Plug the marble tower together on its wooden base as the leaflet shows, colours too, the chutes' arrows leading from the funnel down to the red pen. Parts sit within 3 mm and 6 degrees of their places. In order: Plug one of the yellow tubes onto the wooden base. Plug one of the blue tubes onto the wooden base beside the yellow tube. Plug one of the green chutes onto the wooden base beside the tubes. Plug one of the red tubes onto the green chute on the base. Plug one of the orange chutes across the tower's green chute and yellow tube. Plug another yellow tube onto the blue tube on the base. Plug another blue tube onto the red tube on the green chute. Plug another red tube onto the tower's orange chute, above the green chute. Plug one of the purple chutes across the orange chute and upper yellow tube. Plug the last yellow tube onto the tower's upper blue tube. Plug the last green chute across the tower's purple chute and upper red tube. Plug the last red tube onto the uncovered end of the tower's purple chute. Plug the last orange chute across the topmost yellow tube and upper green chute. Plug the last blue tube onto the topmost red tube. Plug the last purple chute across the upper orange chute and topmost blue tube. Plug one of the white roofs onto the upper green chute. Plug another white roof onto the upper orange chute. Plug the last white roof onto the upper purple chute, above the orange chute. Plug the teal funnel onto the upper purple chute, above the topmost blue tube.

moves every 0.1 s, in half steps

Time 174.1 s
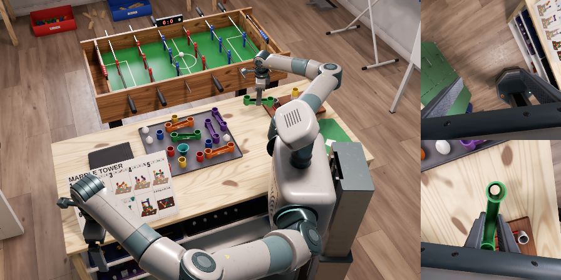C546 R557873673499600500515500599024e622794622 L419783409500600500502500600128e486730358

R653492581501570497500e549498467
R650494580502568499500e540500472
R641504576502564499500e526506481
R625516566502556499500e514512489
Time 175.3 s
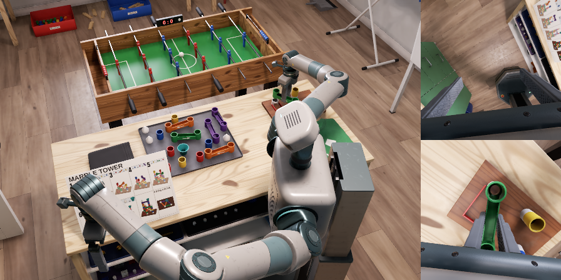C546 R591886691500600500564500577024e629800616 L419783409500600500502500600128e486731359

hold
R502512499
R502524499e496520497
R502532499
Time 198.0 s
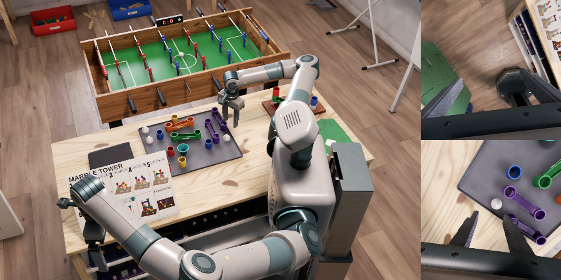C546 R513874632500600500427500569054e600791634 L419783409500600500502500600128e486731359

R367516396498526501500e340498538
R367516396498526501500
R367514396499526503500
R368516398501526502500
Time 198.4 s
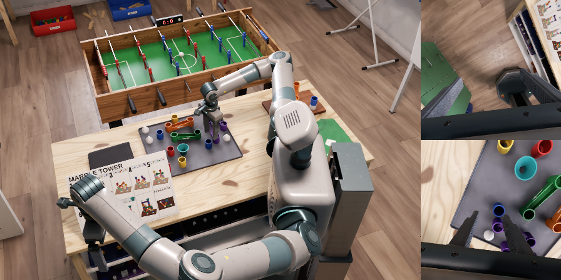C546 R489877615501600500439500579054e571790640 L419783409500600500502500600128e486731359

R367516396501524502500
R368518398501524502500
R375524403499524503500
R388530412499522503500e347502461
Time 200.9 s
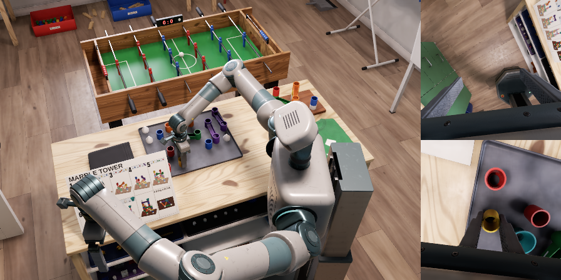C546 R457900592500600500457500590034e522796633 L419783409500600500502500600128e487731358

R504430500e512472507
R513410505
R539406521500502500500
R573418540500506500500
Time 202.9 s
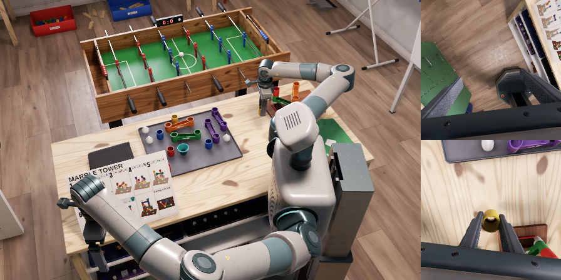C546 R559869650500600500492500600034e633790614 L419783409500600500502500600128e486731359

R647480587502514499500e561488443
R647482587502514499500e552492450
R648480588502516499500e539492461
R648484588502516499500e528494471
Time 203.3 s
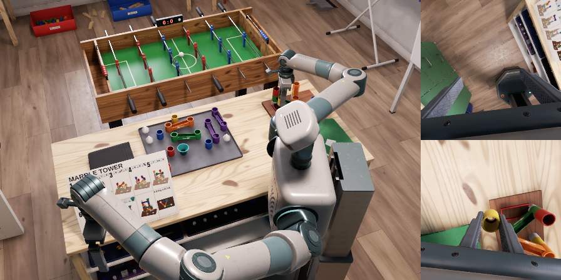C546 R584866665499600500501500600034e642789605 L419783409500600500502500600128e486730359

R648486588502516499500e516494483
R648490588502516499500e509496491
R648498588502516499500e497504504
R647510587501516497500e486512516
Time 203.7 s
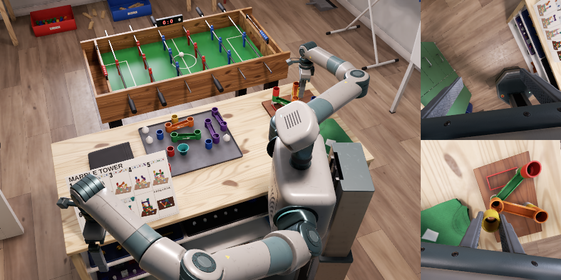C546 R610865680499600499510501599034e644788602 L419783409500600500502500600128e486731359

R636526583501514497500e476524523
R620540573503512496500e470530530
R583546551504508498500
R550544529
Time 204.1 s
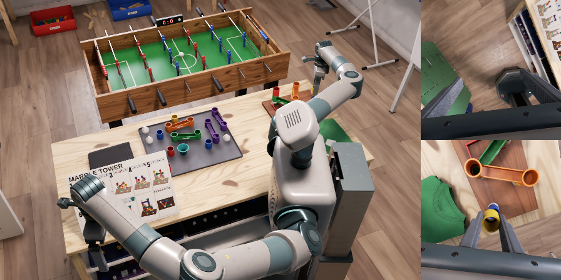C546 R630872691499600499517501599034e640793607 L419783409500600500502500600128e486731359

R520528513
hold
hold
hold
hold
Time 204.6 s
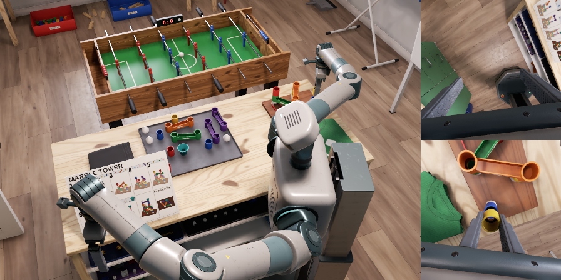C546 R631875692500600500517500599034e639795608 L419783409500600500502500600128e486731359

hold
hold
R499498498
hold
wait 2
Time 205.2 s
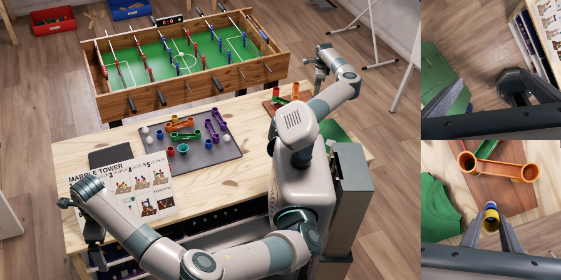C546 R631875692500600500517500599034e639795608 L419783409500600500502500600128e486731359

R501512497
R501526497
R502534499
R502532499
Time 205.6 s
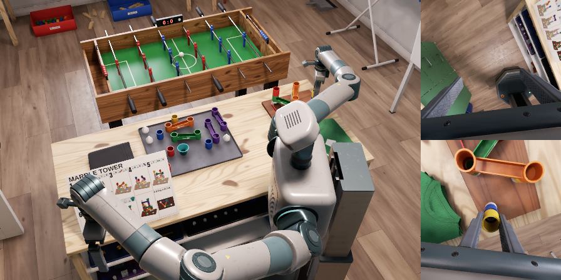C546 R631879692500600500517500599034e638797608 L419783409500600500502500600128e486731359

R502524499
R501518497
hold
hold
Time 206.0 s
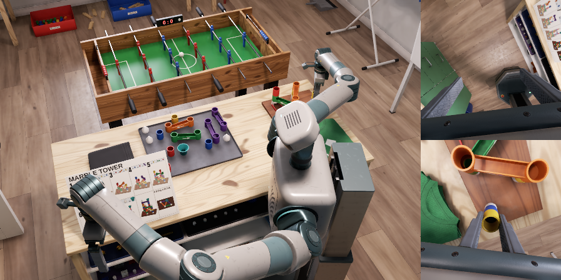C546 R631882692500600500517500599034e638799608 L419783409500600500502500600128e486731359

hold
hold
R502502499498500501520
hold
R502500499
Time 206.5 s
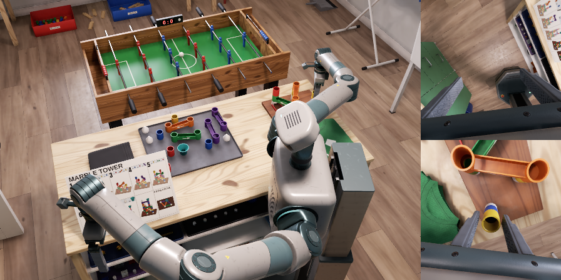C546 R631882692500600500517500599054e637799609 L419783409500600500502500600128e486731359

R501492497
R503478496
R503460496
R501434497
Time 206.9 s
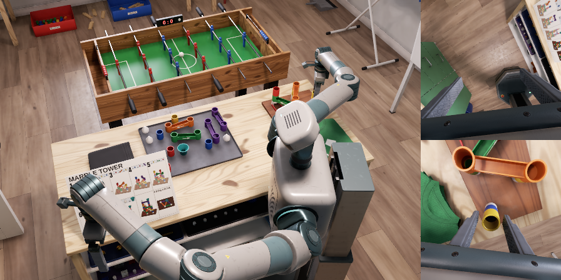C546 R631880692500600500517500599054e638797608 L419783409500600500502500600128e486731359

R495412494e513456489
R471412481
R439430465500498500500
R400462446500496500500
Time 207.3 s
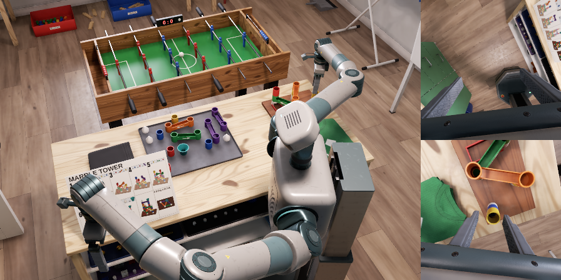C546 R626866689500600500517500599054e641790606 L419783409500600500502500600128e486731359

R373488431500494500500e518486482
R356506419501494502500e509500491
R348516416499494503500e500506500
R345520415499492503500e488506512
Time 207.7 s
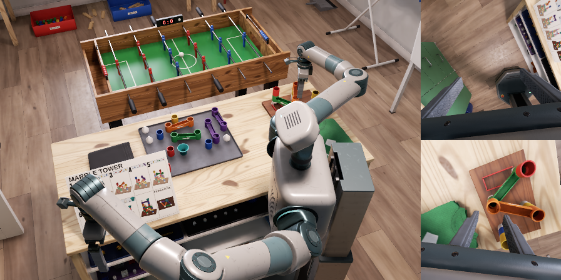C546 R603866678501600501513499599054e643788603 L419783409500600500502500600128e486731359

R345522415e475508526
R347522414498492501500e466510535
R348520416e458516541
R346520417499492503500e448518548
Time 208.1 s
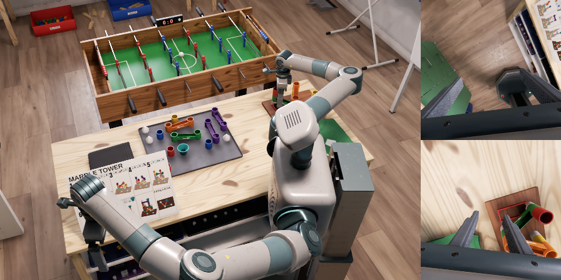C546 R576870665501600501509499600054e638789609 L419783409500600500502500600128e486730359

R346520417499494503500e434512557
R348522416499492503500e422512563
R348520416498494501500e408514567 Le499506503
R348518416498494501500e397514568
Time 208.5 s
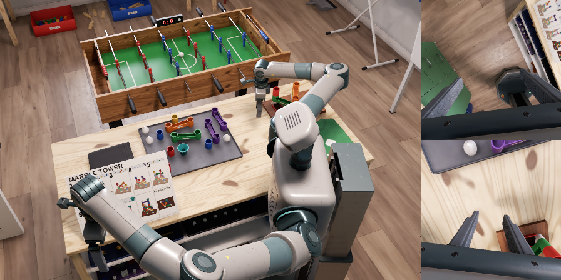C546 R549874652501600501505499600054e626791619 L419784409500600500502500600128e486731359

R348518416498494501500e382510569
R351520417499492503500e371508565
R351518417499492503500e358508560
R350518415499492503500e346500555
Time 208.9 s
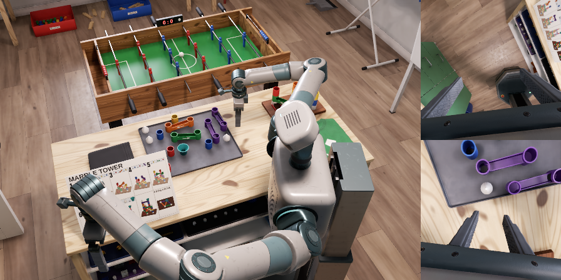C546 R522877638500600500501500600054e605793632 L419783409500600500502500600128e486731359

R351520417500494500500e332494548
R357528421500494500500e333494537
R372534429
R406536448499496503500
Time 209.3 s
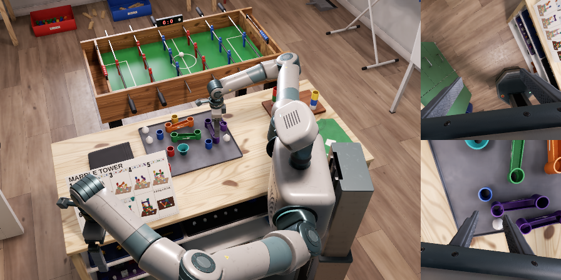C546 R496882626501600500498500600054e576792640 L419783409500600500502500600128e486730359

R444536467
R477524485
hold
hold
